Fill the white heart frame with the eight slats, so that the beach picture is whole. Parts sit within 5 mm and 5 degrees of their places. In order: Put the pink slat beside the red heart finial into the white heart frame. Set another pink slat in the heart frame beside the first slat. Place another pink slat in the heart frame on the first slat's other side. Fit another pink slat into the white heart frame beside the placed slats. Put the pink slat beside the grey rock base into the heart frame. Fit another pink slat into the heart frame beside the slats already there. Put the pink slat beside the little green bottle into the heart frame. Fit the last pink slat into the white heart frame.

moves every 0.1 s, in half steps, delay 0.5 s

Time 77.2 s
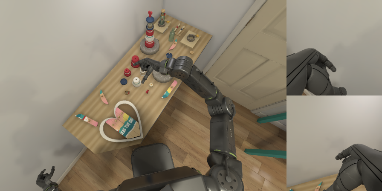C570 R492636327427562471458493590058t513491604i513586605m505537562r491534556l482533551e589654289 L359711210475565572594500533024t512486605i512436605m505463562r492466556l482467550e452684140

R587620521512564499500t500510500i500495500
R589620524508564497500t500511500i500495500
R589620524503564498500t500503500i500499500
R589622527499564496500t500509499i501487498m500500499r500500499l501500499
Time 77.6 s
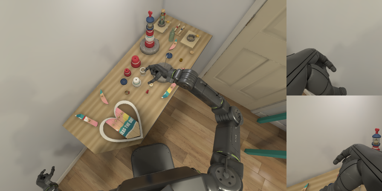C570 R503652331422562490477487596037t513504605i513570605m505537562r491534556l482533551e601663279 L359711210475565572594500533024t512486605i512436605m505463562r492466556l482467550e452684140

R588622530495562496500t499501500i499499500m499500500e486564436
R587624531493560497500t499504500m500500501e479558444
R582626532488558501500m500500501
R579630534486556501500t500502500
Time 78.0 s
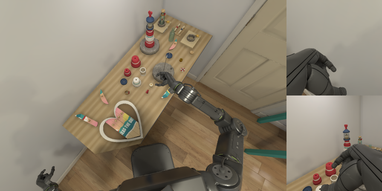C570 R517671336424562520510481598024t513512605i513561605m505537562r491534556l482533551e608674267 L359711210475565572594500533024t512486605i512436605m505463562r492466556l482467550e452684140

R575632535482554503500i500501500
R571634537482548506500e453540480
R566632536483536507500e462528488
R560626535484524509500e473516497
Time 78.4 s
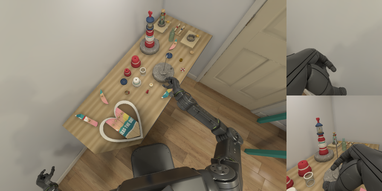C570 R532692342437563544544483588017t512517605i513558605m505537563r492534555l482533550e606686254 L359711210475565572594500533024t512486605i512436605m505463562r492466556l482467550e452684140

R549608531486512508500
R539586526490506507500
R525554517494502505500
R513528508
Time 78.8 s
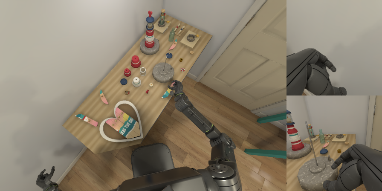C570 R543709347447566554565490576017t512519604i513559605m505537563r492534555l482533550e601692250 L359711210475565572594500533024t512486605i512436605m505463562r492466556l482467550e452684140

hold
hold
hold
hold
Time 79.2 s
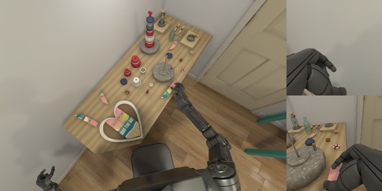C570 R552729353449568553572499569017t512519604i513559605m505537563r492534555l482533550e598694250 L359711210475565572594500533024t512486605i512436605m505463562r492466556l482467550e452684140

R498512504
R495526506
R493538507
R491544509t500503500i500497500
R493542507499500498500t500505500i500495500
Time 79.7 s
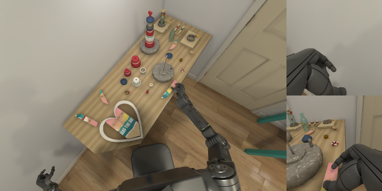C570 R553731353449568553572500569017t512519604i513559605m505537563r492534555l482533550e597694250 L359711210475565572594500533024t512486605i512436605m505463562r492466556l482467550e452684140

R495536506t500505500i500495500
R497522502t500505500i500494500
R498512501t500504500i500494500
Rt500504500i501494500
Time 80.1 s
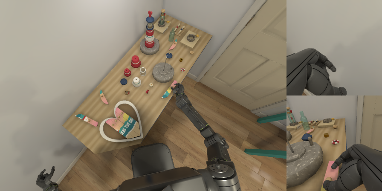C570 R552734354449568553572500569017t512519604i513559605m505537563r492534555l482533550e595695251 L359711210475565572594500533024t512486605i512436605m505463562r492466556l482467550e452684140

Rt500505500i501494500
Rt500502499i501497499
Rt500506498i501492497m500500498r500500499l500500499
Rt500508497i501491496m500500497r500500497l500500498
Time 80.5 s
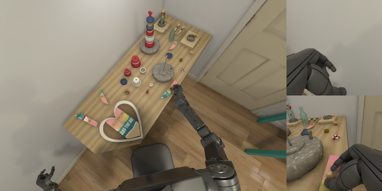C570 R551740356449569552572500569009t513524604i513554606m505537563r492534555l482533550e591696251 L359711210475565572594500533024t512486605i512436605m505463562r492466556l482467550e452684140

Rt499509497i501491497
R502498499t499508498m500500497l500500498
R502482499i501492498m500500497r500500498l500500498
R502458496e524490502
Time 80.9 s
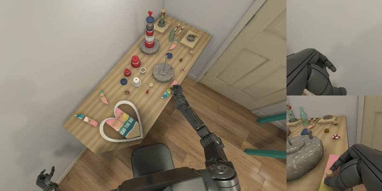C570 R551740355449568552572500569006t514525605i513551606m505537563r492534555l482533550e591696251 L359711210475564572594500533024t512486605i512436605m505463562r492466556l482467550e452684140

R502426482500498500500t500506499i501494499m500500497r500500498l500501498e544482496
R497402462501494502500i501495499r500501499e562476487
R483390443501480502500m500500499
R461390429500462500500l501500500
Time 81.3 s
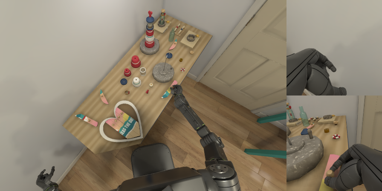C570 R551740356449569552572500569005t513526604i513550605m505537559r492533552l482533547e591696251 L359711210475564572594500533024t512486605i512436605m505463562r492466556l482467550e452684140

R433402428500444500500t502506499r500501500
R405416433500432500500t502507498i500494497
R385434443500426500500t502508498i500493497e535450541
R370448451500424500500i501492497m500500499r500501499e514454557
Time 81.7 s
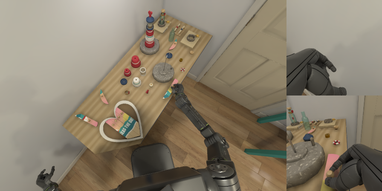C570 R551729353449568552571500570005t512525605i514550606m505537556r492534550l482534545e596694251 L359711210475565572594500533024t512486605i512436605m505463562r492466556l482467550e452684140

R364460455500426500500t501509498l500500499e494458566
R360470460498426501500m500500498r500501498
R357480460500426503500t501508498
R356490458500426503500
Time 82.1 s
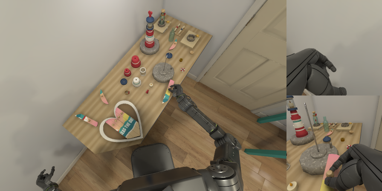C570 R540715342437569536549500587005t513526605i513550606m505537556r492535550l482534545e607688250 L359711210475564572594500533024t512486605i512436605m505463562r492466556l482467550e452684140

R357500456501428502500
R357508453500428500500
R359520449500428500500
R363530444500428500500
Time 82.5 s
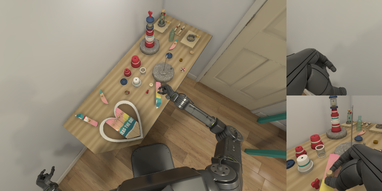C570 R518709334428569509513500599005t513526605i513550605m505537555r492536549l482534545e607682259 L359711210475565572594500533024t512486605i512436605m505463562r492466556l482467550e452684140

R368544440501428502500
R375552437501430502500
R385558433501442502500
R397560433501456502500
